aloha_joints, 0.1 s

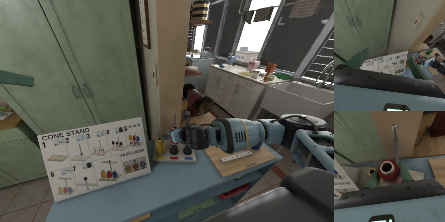R joints 89 52 -94 126 21 -67 -98, 518 -188 182, 80 11 -58, 13 -99 0, 48. L joints 15 130 28 124 -70 35 31, 437 234 531, 78 -34 -53, -43 -90 -5, 110. Torso joints 499. Base. Head -17 34. Camera 122 -26 602, 79 -24 -56, -29 -96 0
[0.263, 2.270, 0.481, 2.169, -1.221, 0.613, 0.546, 1.00, 1.557, 0.911, -1.646, 2.192, 0.367, -1.170, -1.708, 0.44, 0.499, 0.000, 0.000, 0.000, -0.299, 0.600]

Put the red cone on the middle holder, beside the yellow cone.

[0.263, 2.270, 0.481, 2.169, -1.221, 0.612, 0.546, 1.00, 1.546, 0.909, -1.650, 2.186, 0.352, -1.165, -1.702, 0.41, 0.499, 0.000, 0.000, 0.000, -0.297, 0.600]
